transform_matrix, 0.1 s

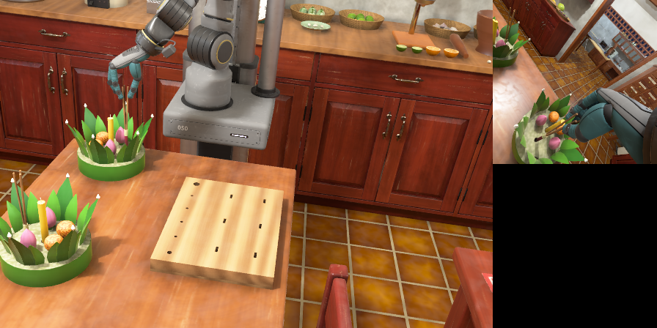R 361 -142 196, 4 -1 -100, 25 -97 2, 7, tips 13 27 104, 18 47 106, 3 46 105. Camera 1451 230 678, -87 -6 -49, -12 99 9
matrix: 0.967 0.252 0.045 0.361 0.252 -0.968 -0.010 -0.142 0.041 0.021 -0.999 0.196; gripper: 0.007; thumb: 0.013 0.027 0.104; index: 0.018 0.047 0.106; middle: 0.003 0.046 0.105

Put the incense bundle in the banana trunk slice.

matrix: 0.966 0.251 0.064 0.361 0.252 -0.968 -0.012 -0.143 0.059 0.027 -0.998 0.191; gripper: 0.000; thumb: 0.013 0.031 0.104; index: 0.018 0.042 0.105
